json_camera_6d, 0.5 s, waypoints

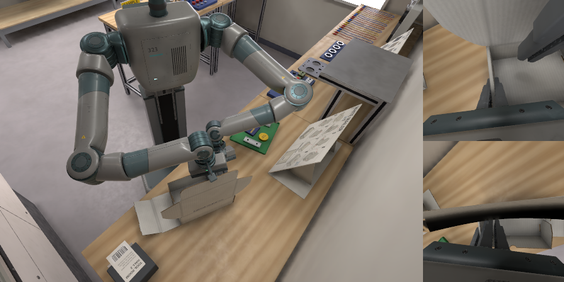R 12 169 911, 18 60 78, -97 24 4, 6. L 57 191 1023, 17 89 42, -91 31 -28, 8. Base. Camera 954, 4 -61 -79
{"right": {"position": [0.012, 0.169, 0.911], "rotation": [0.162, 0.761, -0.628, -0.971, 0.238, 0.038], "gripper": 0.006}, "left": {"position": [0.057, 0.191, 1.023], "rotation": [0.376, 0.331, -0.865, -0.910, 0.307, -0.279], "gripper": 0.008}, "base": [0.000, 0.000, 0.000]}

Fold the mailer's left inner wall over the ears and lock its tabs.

{"right": {"position": [0.071, 0.181, 0.957], "rotation": [0.392, 0.684, -0.615, -0.895, 0.438, -0.084], "gripper": 0.000}, "left": {"position": [0.057, 0.194, 1.028], "rotation": [0.378, 0.330, -0.865, -0.910, 0.304, -0.281], "gripper": 0.004}, "base": [0.000, 0.000, 0.000]}
